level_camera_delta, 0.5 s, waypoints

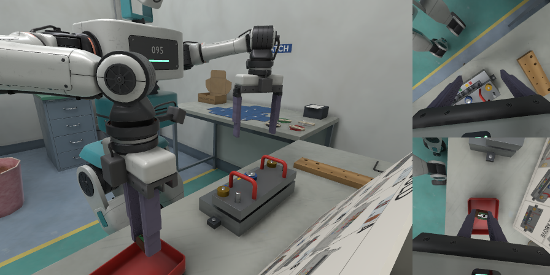R -98 277 292, 0 100 1, 71 0 -71, 33. L 150 196 643, 0 100 0, 96 0 29, 110. Base. Camera 344, 0 32 95, 100 -1 0

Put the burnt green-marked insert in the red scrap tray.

R489537475499500500490 L500500500
